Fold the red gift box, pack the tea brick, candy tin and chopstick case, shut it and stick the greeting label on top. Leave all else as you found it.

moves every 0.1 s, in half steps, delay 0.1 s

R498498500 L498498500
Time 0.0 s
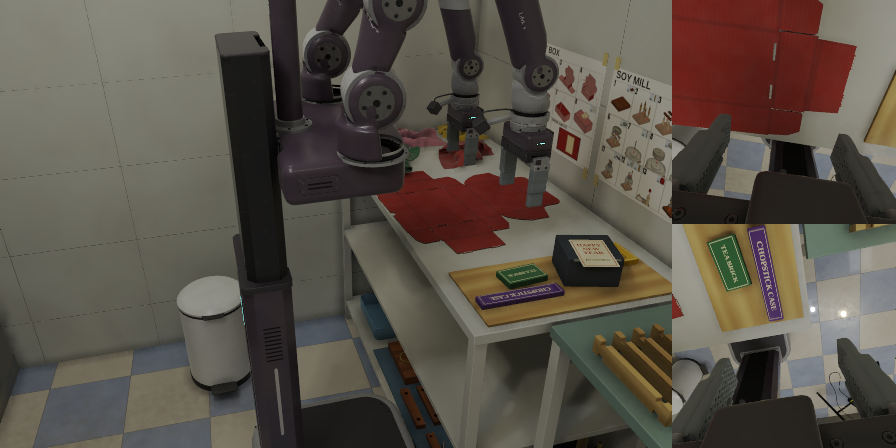C528 R582620506499600500522500403094e550500504 L574637600500600500523500403094e546516598

B499504501
B496515503
B492529505
B488541508
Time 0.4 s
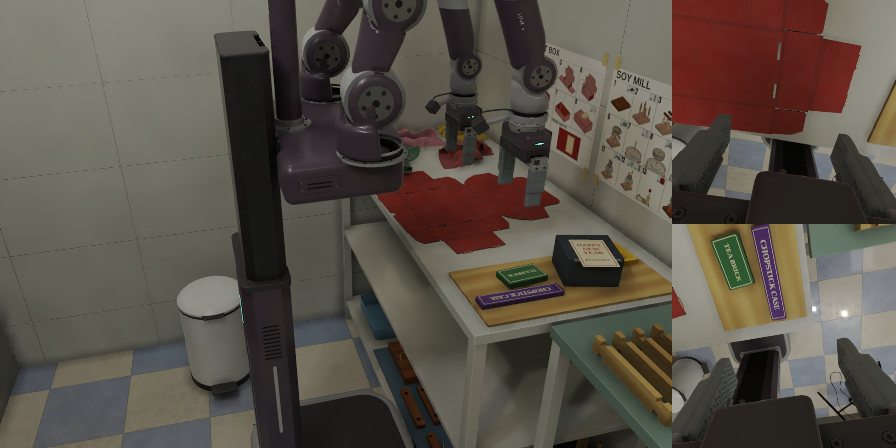C528 R581620509499600501523501403094e549500506 L572637603500600501523501403094e544516600

B485550510
B484556511
B484557511
B485553510
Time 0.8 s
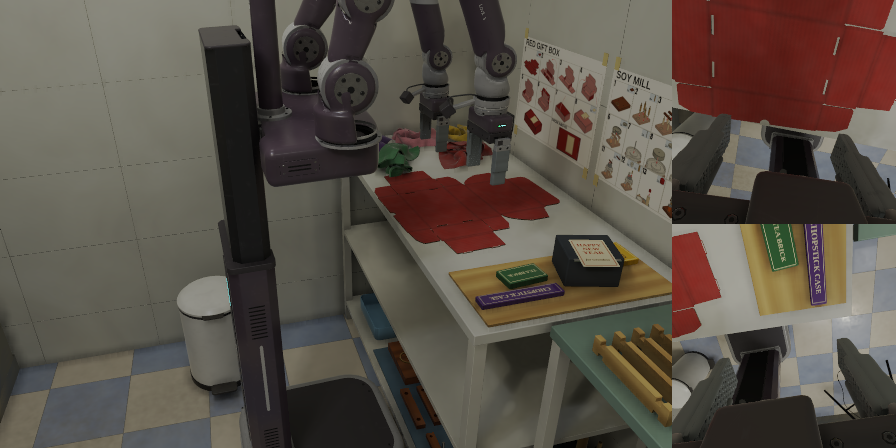C528 R569619534499600500526500403094e539500527 L558637627501600500526500404094e532516621

B487545509
B490534507
B494520504
L501498492
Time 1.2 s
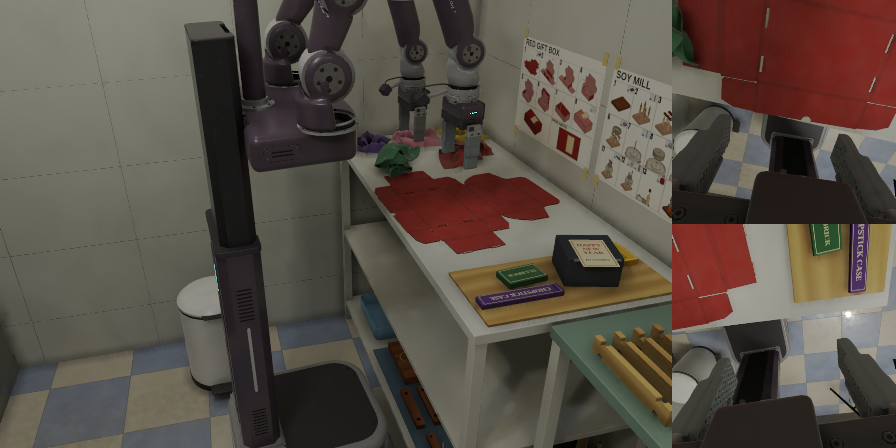C528 R560619552500600500528500404094e530500546 L547637645501600500529499404094e520516639

hold
hold
hold
hold
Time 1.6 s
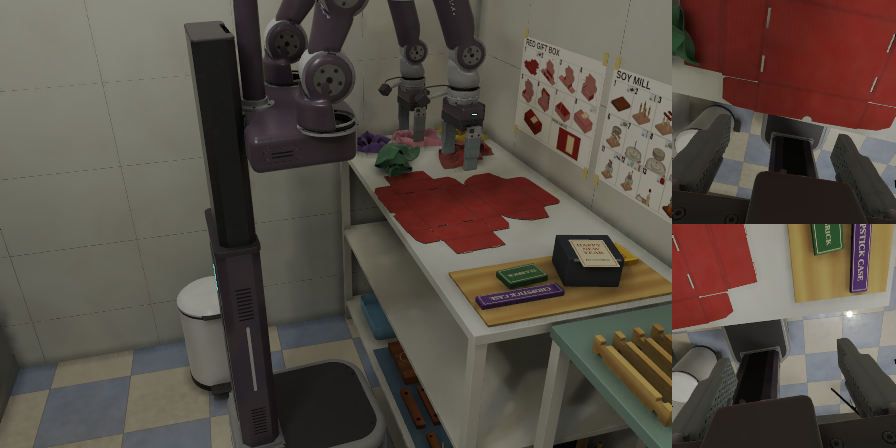C528 R561620551499600500528501404094e529500547 L547637644500600500529500404094e519516641

hold
hold
hold
hold
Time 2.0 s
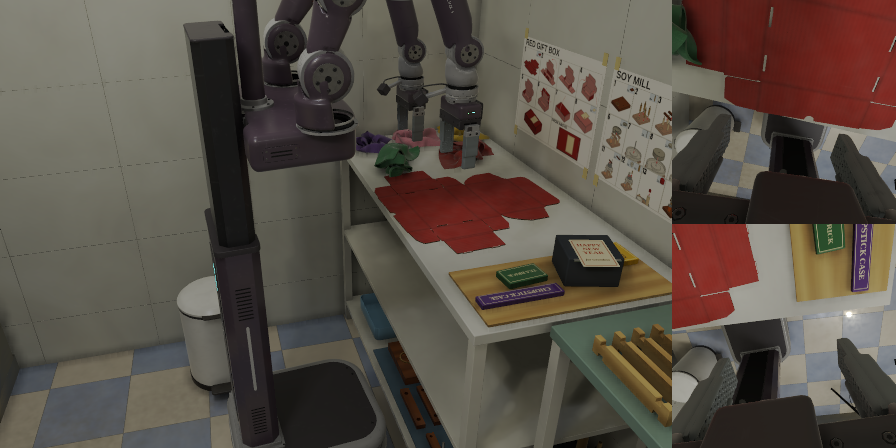C528 R560620552499600500528500404094e529500548 L546637645500600500529500404094e519516641

R498502498 L498502498
R498512500e500514500 L498514500e500514500
R496530501e500532500 L498530502e500532500
R498542502e502544500 L496542501e502544500
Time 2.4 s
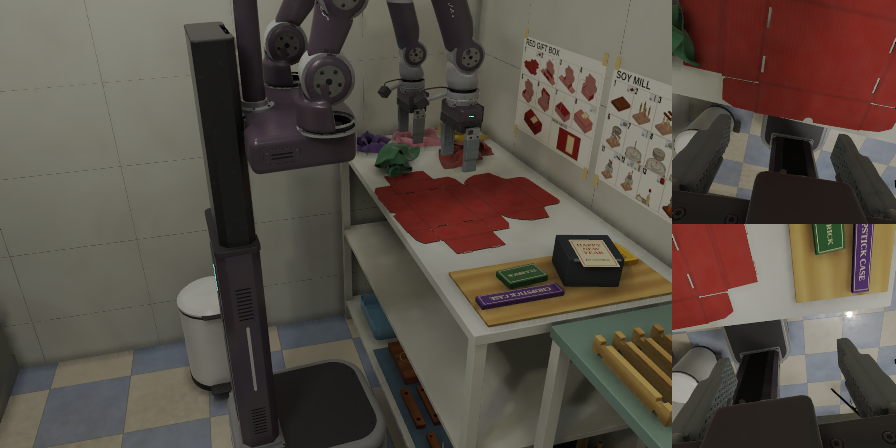C528 R561622552499600500528500404094e529502548 L547639645500600500529500404094e519517641

R498546500e506546501 L498546500e504546501
R498544500e504544501 L498544500e502544500
R498534500e494538499 L498534500e496536499
R498516500e492522499 Le494520499
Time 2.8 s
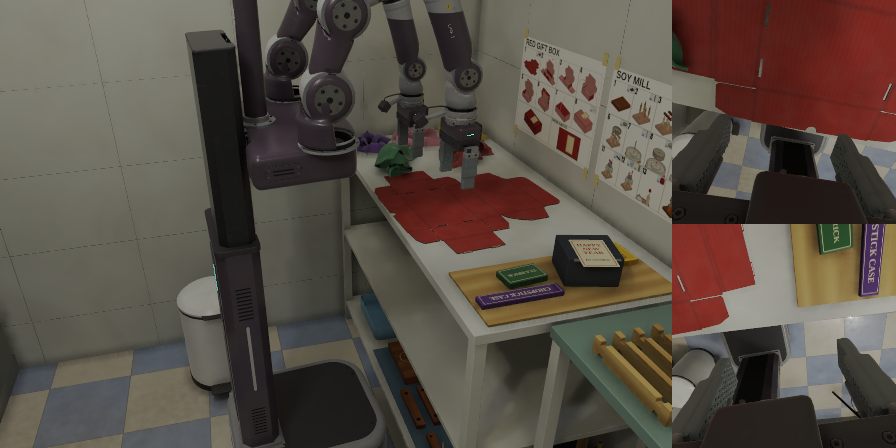C528 R561632552499600500528500404094e530511548 L547649645500600500529500404094e520527641

hold
L498498500
hold
hold
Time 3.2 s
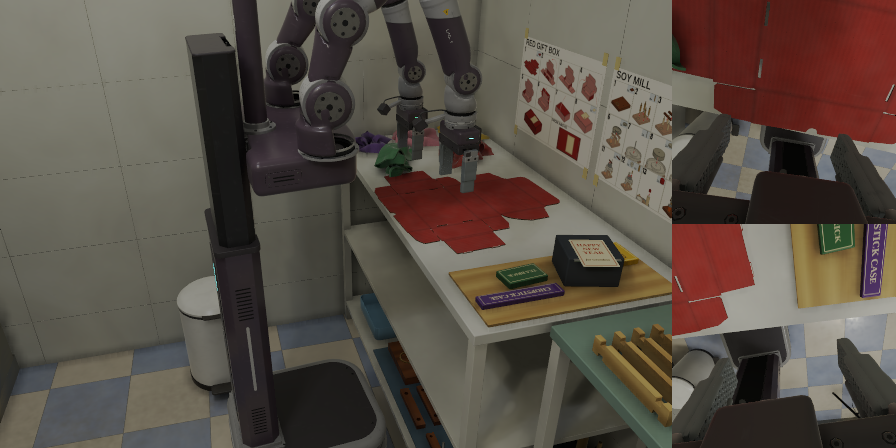C528 R560633552499600500528500404094e529514548 L547650645500600500529500404094e519529641

R496532528500500500474 L512506498499530496500
R494564554500500500460 L525514493495562491500
R493576566500500500461 L529516494493574491500
R495576566500498498463 L531516494493574491500
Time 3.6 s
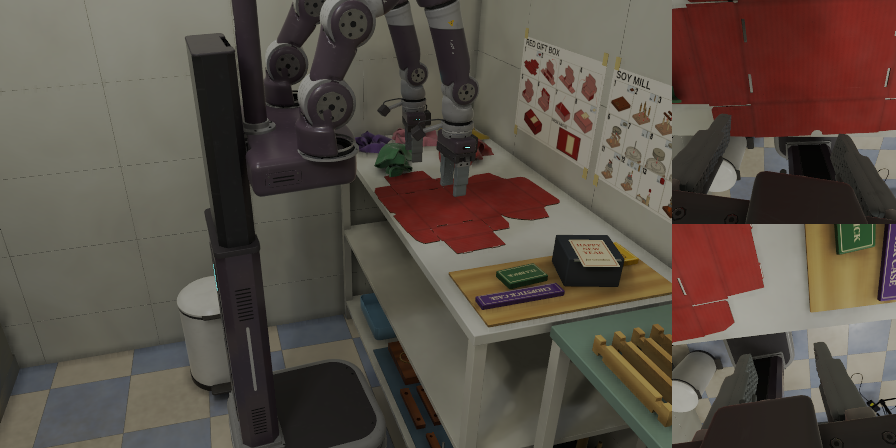C528 R560642559499600500528500404043e534518552 L550652644504600497499497400094e520531641

R493576566 L529514492495574489500
R491578563502500498483 L525514491495574489500
R492582553 L525514491493574489500
R494586542 L527516492493574489500
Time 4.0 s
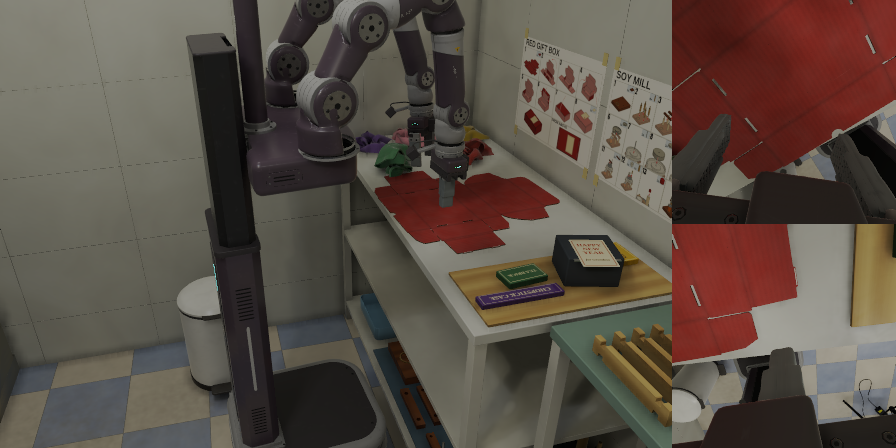C528 R559659572499600499529499404000e544532565 L557656642507599490446496416094e522536643

R496594526 L525516491493574489500
R496590512e544584530 L523518491495572489500e503518505
R496556501 L521530491495560491500
R498520500 L519546493497546494500
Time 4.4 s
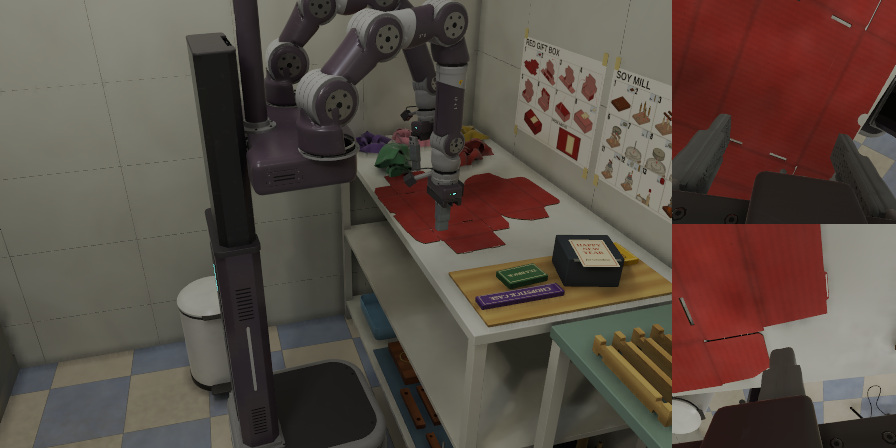C528 R558678577499600499529500404000e552550574 L563660641507598483410498456094e524543644

L509566495499526496500
L502574498
L500552500500500498500
L498518502500500498500
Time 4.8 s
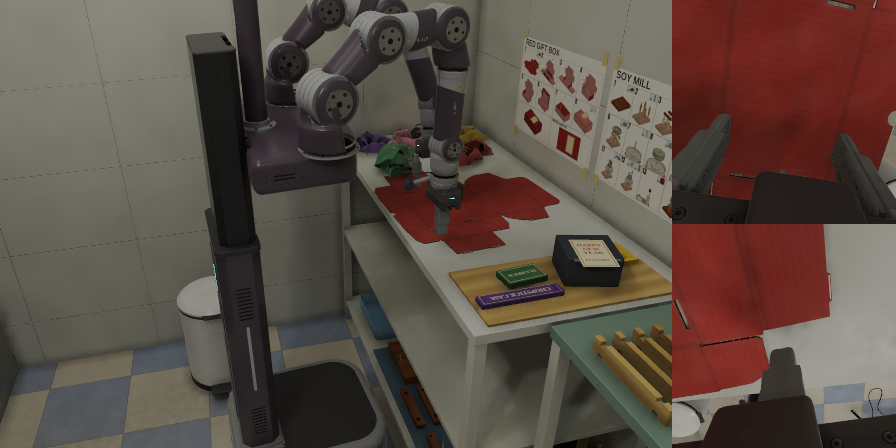C528 R559679577500600500529500404000e553552574 L565675640505598480404499471094e530556645

hold
hold
hold
hold
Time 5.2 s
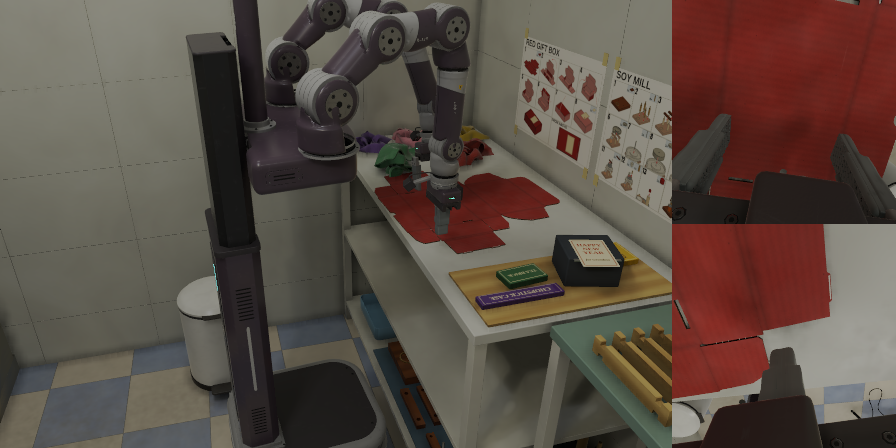C528 R559679577500600500529500404000e553552574 L565675640506598480404500471094e530558646

hold
R498498500
L496496497
hold
L498498500
R498498498
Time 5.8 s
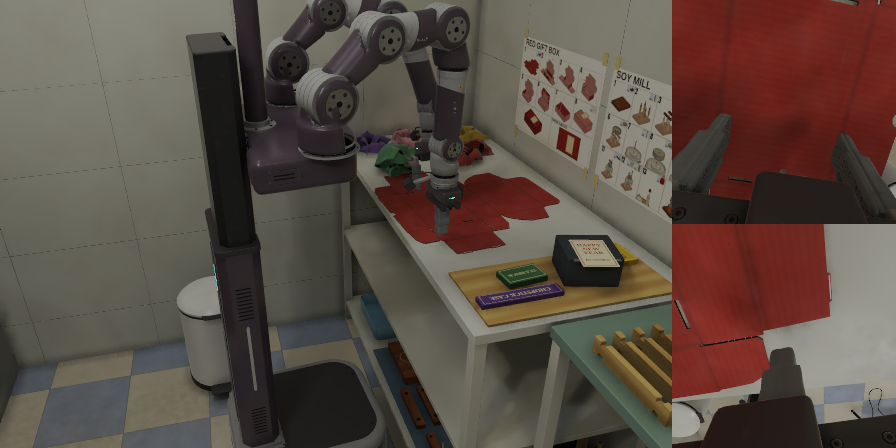C528 R559679577500600500529500404000e553552575 L565675640506598480404500471094e530557646

R494508499 L498514502
R484526502 L493538505
R483538504502502498500 L491548505
R490536503 L495542503
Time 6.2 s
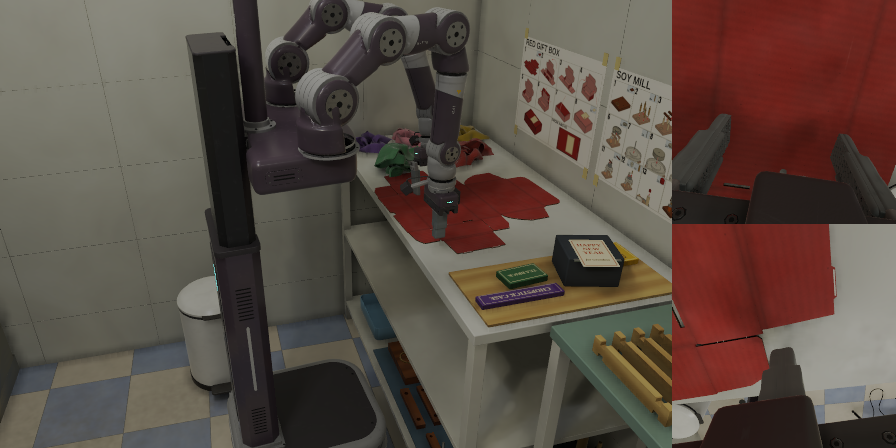C528 R557683577500600500528500404000e554555575 L564681641506598480404500471094e531561646

R496528499 L498530500
R498524498 L498524500
R498516498 L496516499
R498508500
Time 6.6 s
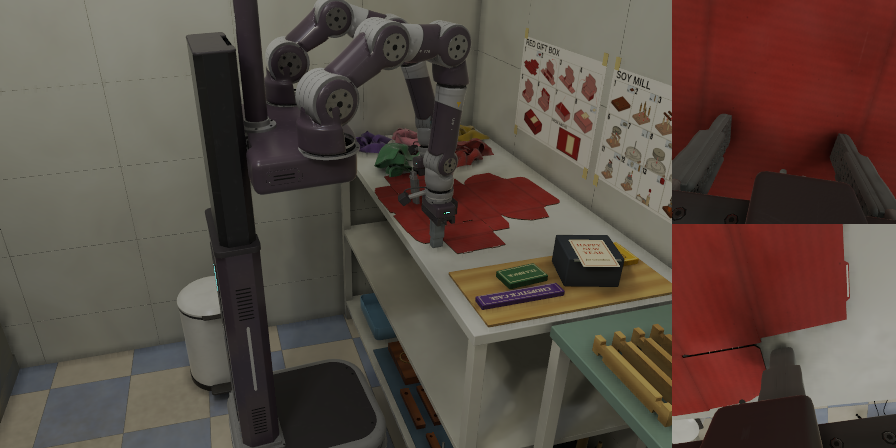C528 R556689577500600501528500404000e555562577 L564687641506598480404500471094e532568647

hold
hold
R498502502 L498510500
R497498506 L498512500
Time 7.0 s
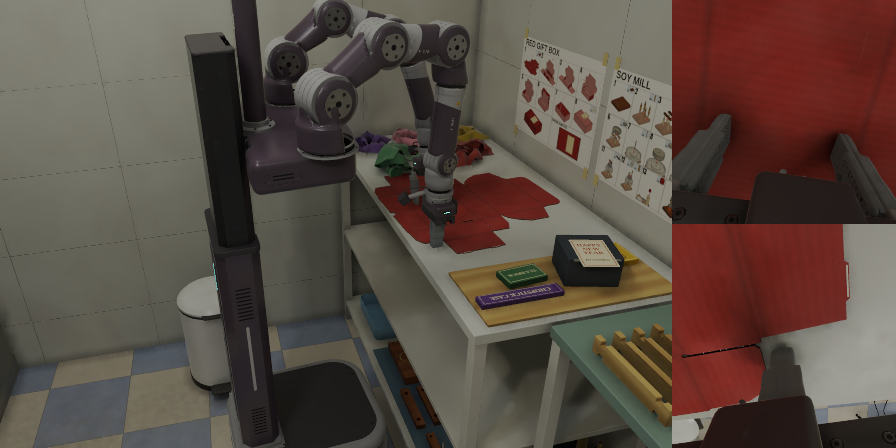C528 R556689577500600500528500404000e555562577 L564687641506598480404500471094e532568647

R494496513
R495496520
R498498514504500501500
R501496506510500503500
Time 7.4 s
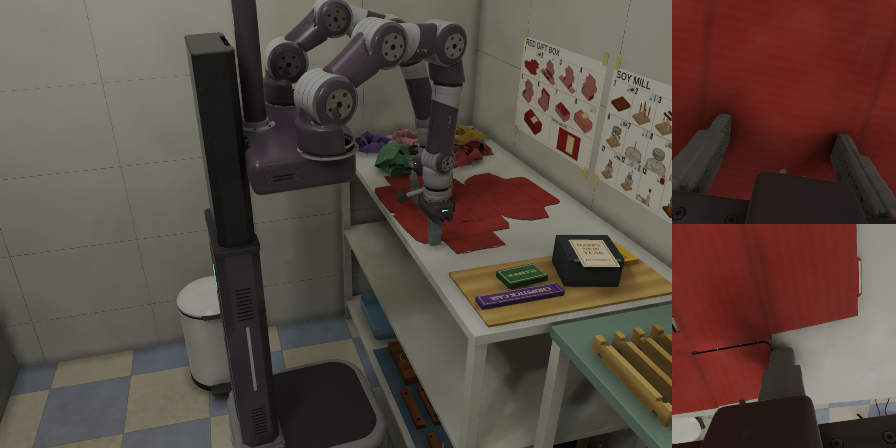C528 R555689580500600500528500404000e554562579 L564687641506598481404501472094e532568647

R502494502512500504500
R502492502514500502500
R499490504514500502500
R499488504514498504500
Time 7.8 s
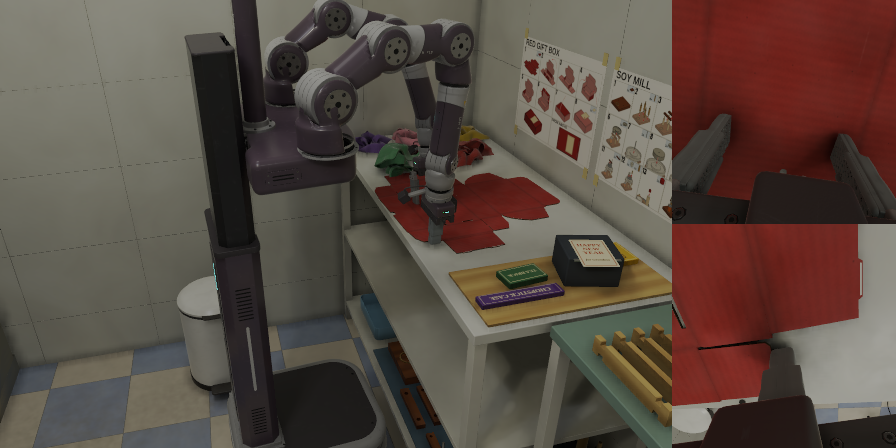C528 R555687580498600510528510404000e557561576 L564687641506598481404501472094e532568647

R499490504516498504500
R499490504518500504500
R497486506521500507500
R497484508523500507500
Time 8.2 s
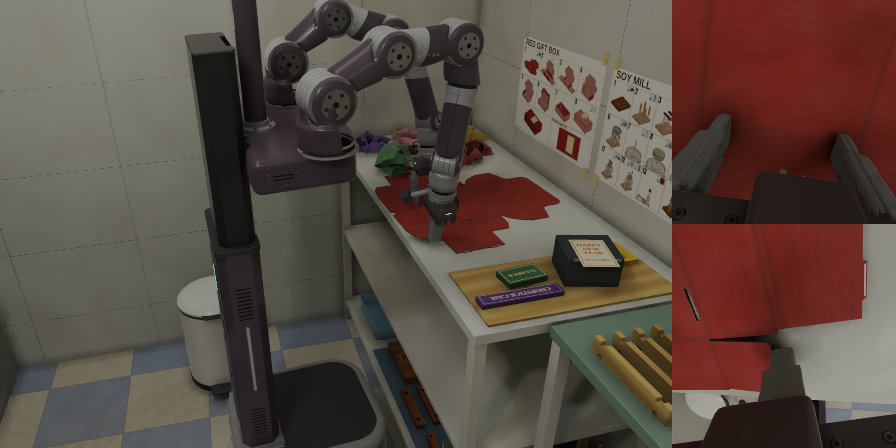C528 R555685581494598521528522406000e561560571 L564687641506598481404501472094e532568647

R494478511521500507500
R494472515518500504500
R492470525
R489472535500500500500
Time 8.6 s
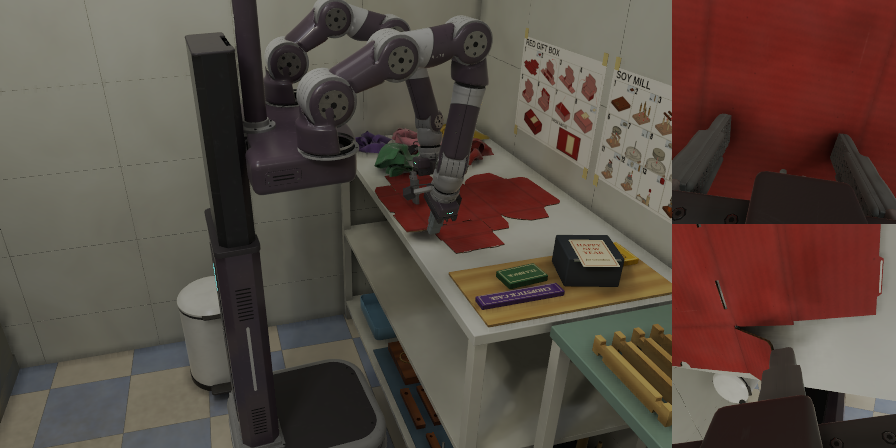C528 R554680583490593535526536411000e564558564 L564687641506598481404500472094e532568647

R485480550494500497500
R481488562490500497500
R480500568486500496500
R483506562482500496500
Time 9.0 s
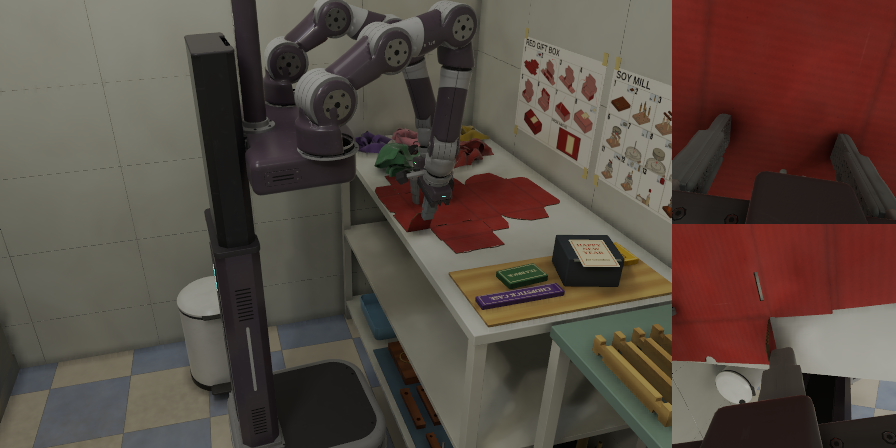C528 R551676593491595530526531409000e558551574 L564687641506598481404501472094e532568647

R486510555483500494500
R485520550483500494500
R486532542484500496500
R491538533488500496500
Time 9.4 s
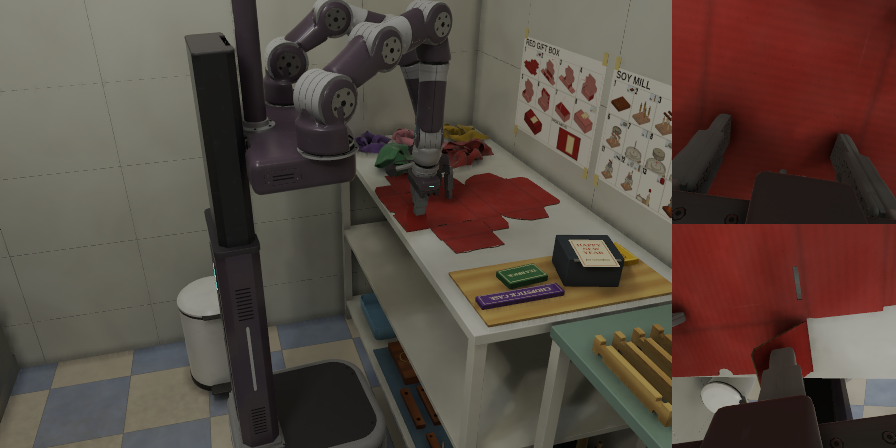C528 R548679605496599516528517405000e548553591 L564687641506598481404501472094e532568647

R495536520490500497500
R499528508492500497500
R500514502
R500504500
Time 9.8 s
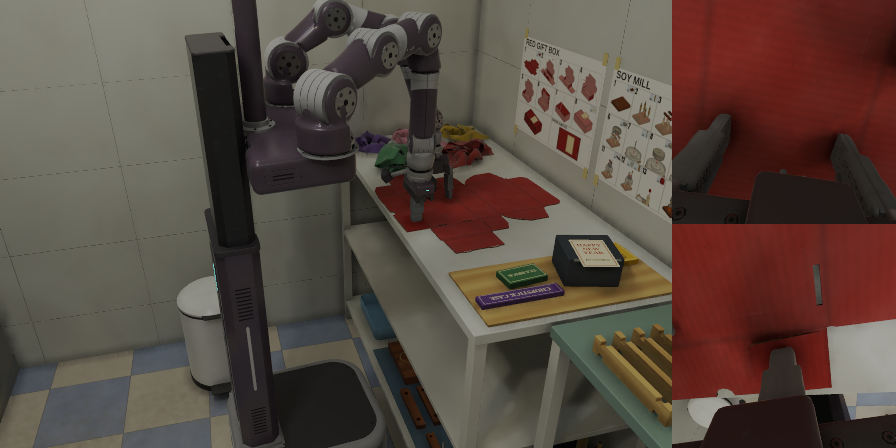C528 R547687609498600509527509404000e544560598 L564687641506598481404501472094e532568647

R500500500
R500496500
R500480498498500500500
R503460494
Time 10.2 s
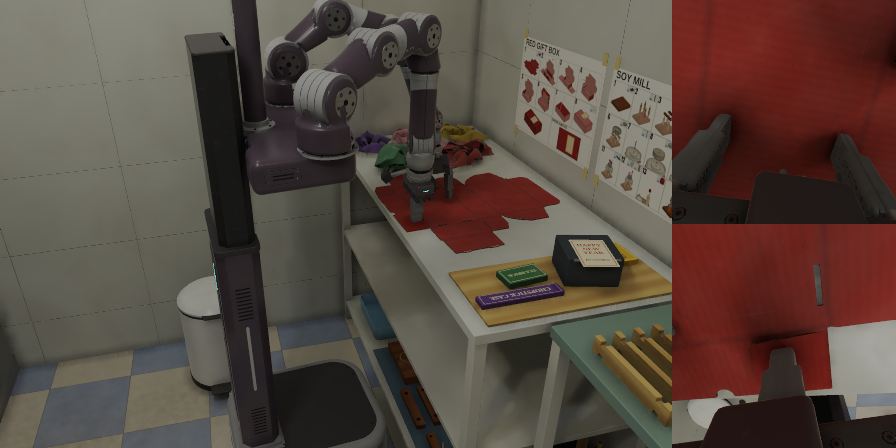C528 R547686609498600509528509404000e543560598 L564687641506598481404500472094e532568647

R504442488
R504436486498500500500
R504450488496500499500
R501470490494500499500
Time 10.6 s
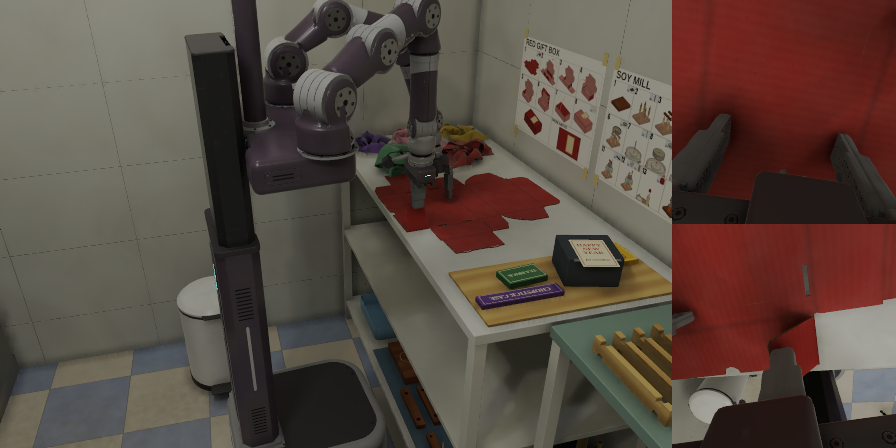C528 R547674607499600508528508404000e542549596 L564687641506598481404501472094e532568647

R501478492
R503480494496500499500
R503480494
R501484494496500501500e493488493
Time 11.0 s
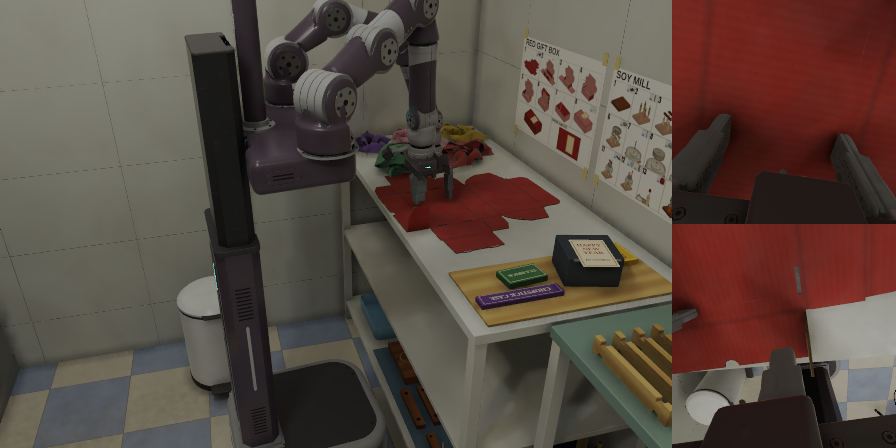C528 R548669605500600505528505404000e540543594 L564687641506598481404500472094e532568647

Re493496491
hold
hold
hold
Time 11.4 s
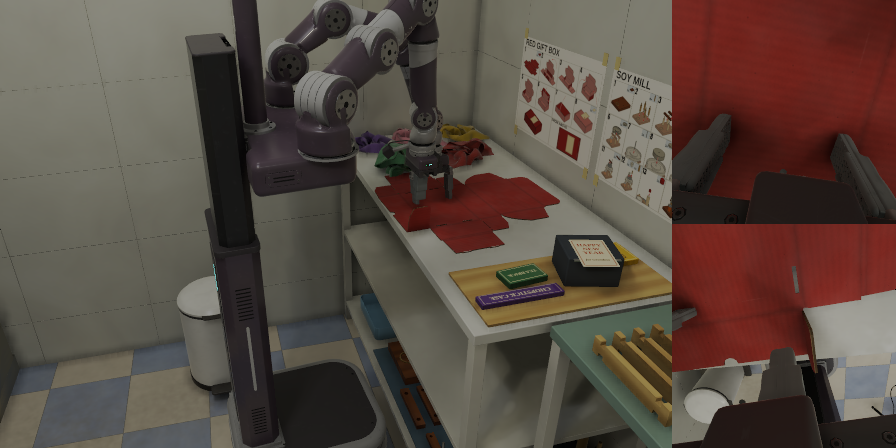C528 R548667605499600504528504404000e540542593 L564687641506598481404501471094e532568647

hold
hold
hold
hold
R506500503500500498500
